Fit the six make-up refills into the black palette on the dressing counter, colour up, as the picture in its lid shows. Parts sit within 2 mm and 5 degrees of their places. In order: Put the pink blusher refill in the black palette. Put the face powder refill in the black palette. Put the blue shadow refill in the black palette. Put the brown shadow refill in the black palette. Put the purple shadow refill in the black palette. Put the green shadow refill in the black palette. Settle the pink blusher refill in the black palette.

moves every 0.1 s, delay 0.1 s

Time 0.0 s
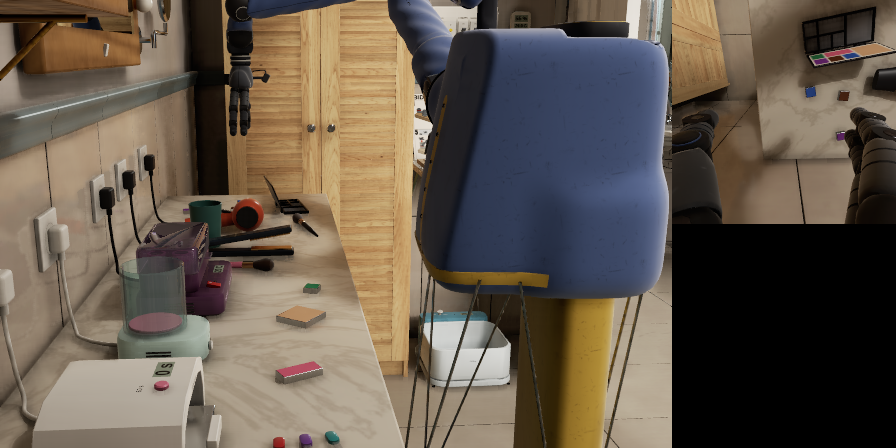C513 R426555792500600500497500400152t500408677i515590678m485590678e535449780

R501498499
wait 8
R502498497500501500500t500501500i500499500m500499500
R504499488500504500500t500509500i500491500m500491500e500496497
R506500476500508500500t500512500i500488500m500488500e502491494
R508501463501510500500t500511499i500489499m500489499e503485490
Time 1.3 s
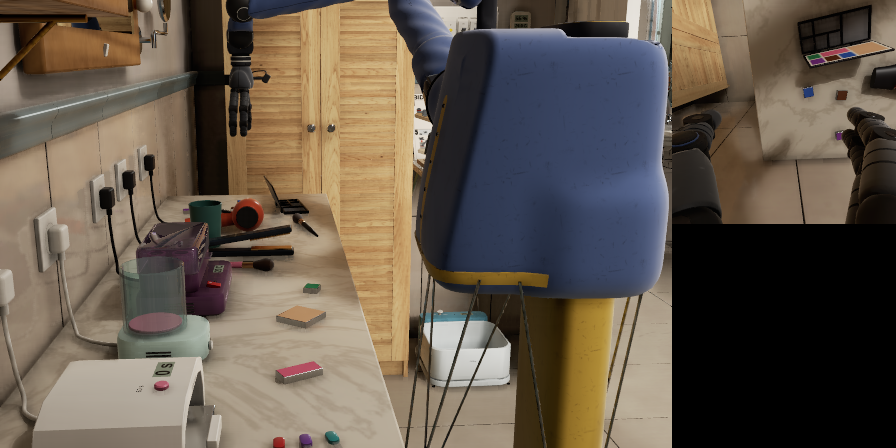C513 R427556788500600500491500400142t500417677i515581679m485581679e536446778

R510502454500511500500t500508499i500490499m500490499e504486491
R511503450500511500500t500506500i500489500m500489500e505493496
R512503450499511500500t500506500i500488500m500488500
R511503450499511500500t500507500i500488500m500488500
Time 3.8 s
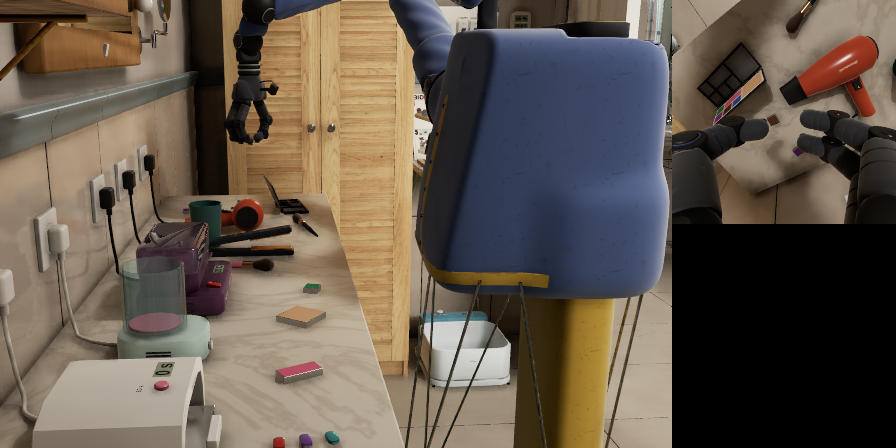C513 R438560733500600500448500414031t500472659i515526660m485526660e535441774

B491503516
B485505526
B480506535
B475507544
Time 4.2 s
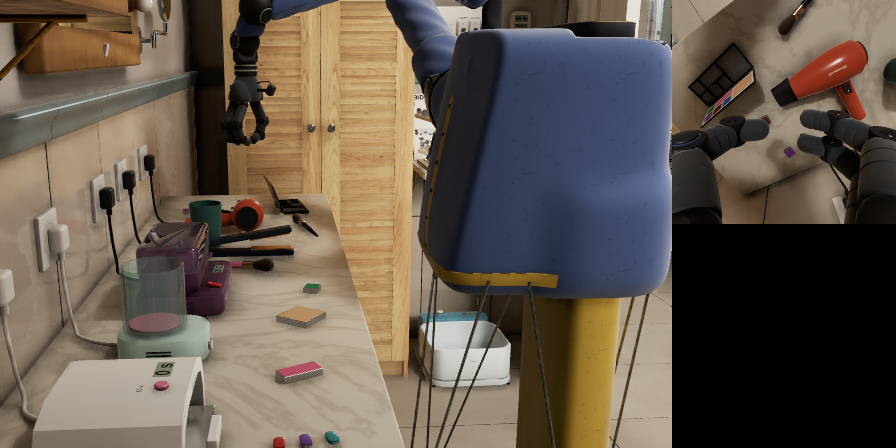C513 R436560723500600500453500412031t500472658i515526660m485526660e530441769

B471508552
B467509560
B463510566
B459510572
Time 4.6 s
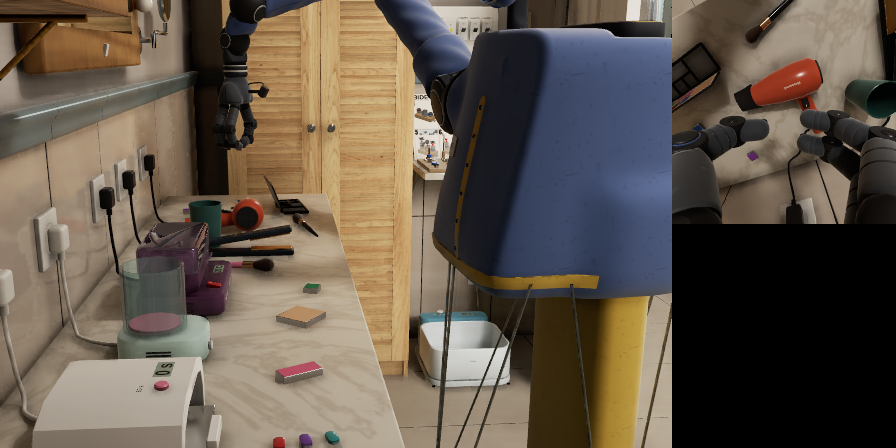C513 R432560696500600500468500405031t500472658i515526660m485526660e517441755

B456511577
B454512581
B453512583
B451512585
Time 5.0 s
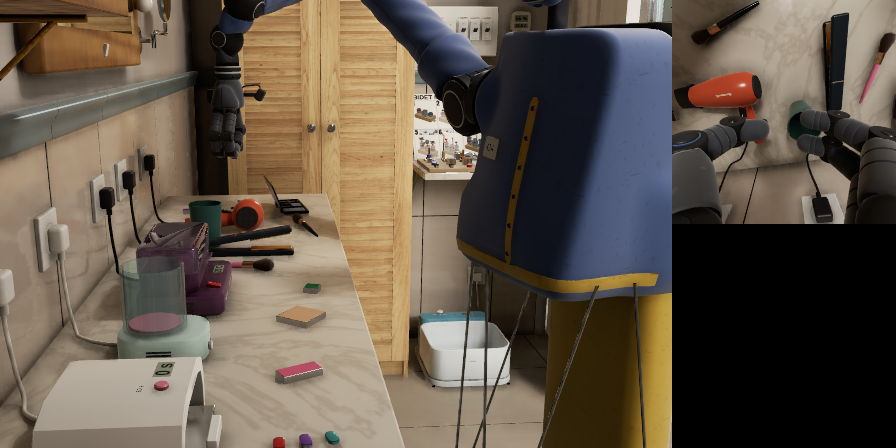C513 R435560656500600500490500401031t500473658i515526660m485526660e504441732

B451512585
B452512585
B453511583
B455511580
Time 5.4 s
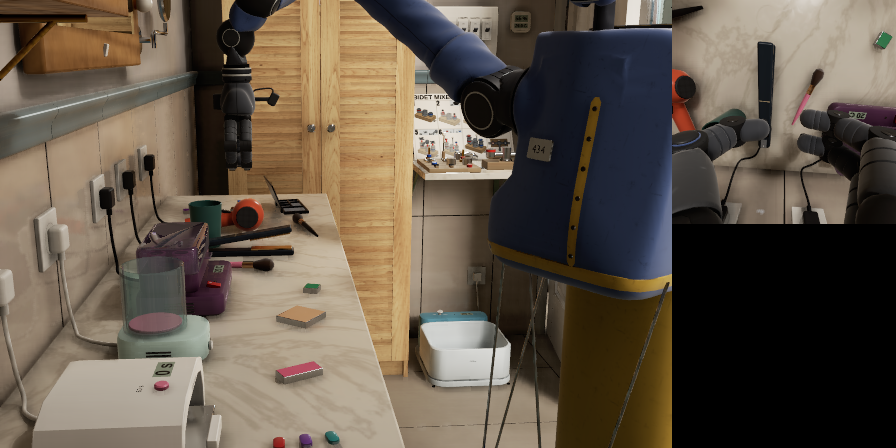C513 R448560615500600500514500401031t500473658i515526660m485526660e496441705

B457511577
B459511571
B463510565
B467509559
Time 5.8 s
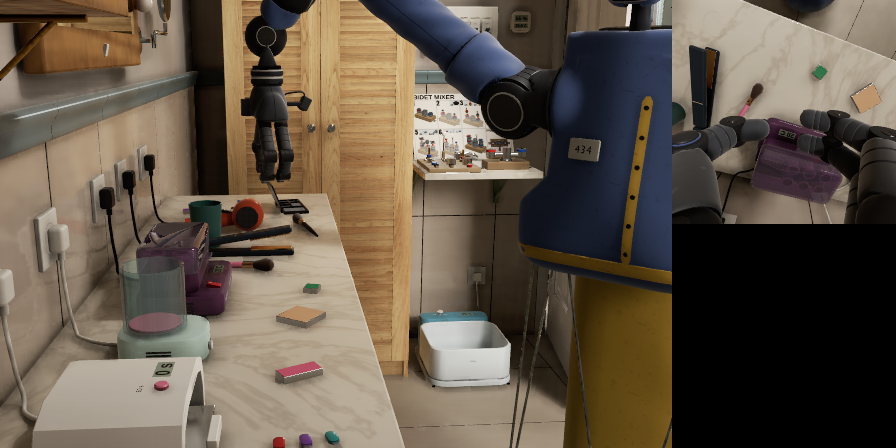C513 R467560582500600500535500406031t500473658i515526660m485526660e495441681

B471508551
B475507543
B481505534
B486504525
